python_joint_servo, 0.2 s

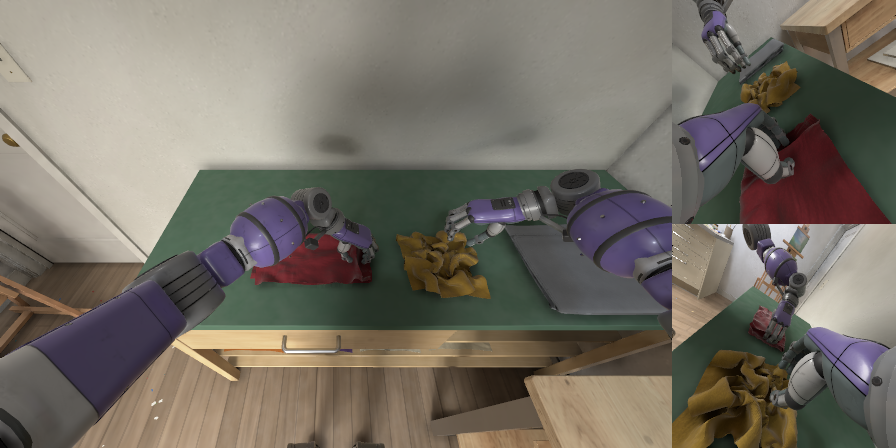R joints 50 50 -40 59 113 -77 -90, 467 -305 235, 6 25 -97, 21 94 26, 36, tips 15 21 124, 21 72 125, 4 72 125, -13 73 122. L joints 55 9 -58 58 74 -62 -60, 465 -52 146, 0 -1 -100, -2 100 -1, 25, tips 16 -33 121, 21 -71 124, 4 -75 124, -13 -77 122. Torso joints 533. Base. Head 0 49. Camera 89 0 718, 66 0 -75, 0 -100 0
right.servo_j([0.866, 0.875, -0.699, 1.038, 1.979, -1.344, -1.571])
right.gripper.move(0.036)
right.move_thumb(0.015, 0.021, 0.124)
right.move_index(0.021, 0.072, 0.125)
right.move_middle(0.004, 0.072, 0.125)
right.move_ring(-0.013, 0.073, 0.122)
left.servo_j([0.958, 0.160, -1.004, 1.019, 1.292, -1.075, -1.048])
left.gripper.move(0.025)
left.move_thumb(0.016, -0.033, 0.121)
left.move_index(0.021, -0.071, 0.124)
left.move_middle(0.004, -0.075, 0.124)
left.move_ring(-0.013, -0.077, 0.122)
torso.move(0.533)
base.move(0.000, 0.000, 0.000)
head.move(0.001, 0.851)

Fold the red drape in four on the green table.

right.move_ring(-0.013, 0.072, 0.122)
left.servo_j([0.955, 0.166, -1.006, 1.019, 1.289, -1.075, -1.050])
left.gripper.move(0.005)
left.move_thumb(0.017, -0.042, 0.119)
left.move_index(0.021, -0.060, 0.122)
left.move_middle(0.004, -0.068, 0.123)
left.move_ring(-0.013, -0.070, 0.122)
